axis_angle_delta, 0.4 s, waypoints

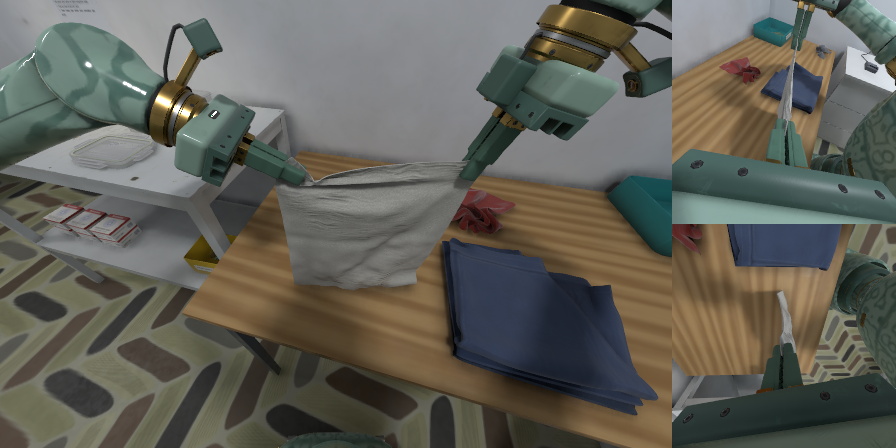R 454 -178 1087, 0 25 -97, -100 -1 0, 2. L 455 55 1079, 0 -85 -52, -100 0 0, 2. Base. Head 0 47. Camera 199 0 1253, 68 0 -73, 0 -100 0

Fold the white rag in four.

right position: 3.8 -0.1 -3.3; rotation: 0.05 1.00 0.02 1.8; gripper: 0.0
left position: 3.7 0.1 -3.3; rotation: 0.72 0.64 -0.28 1.9; gripper: 0.0
base: 0.0 0.0 0.0
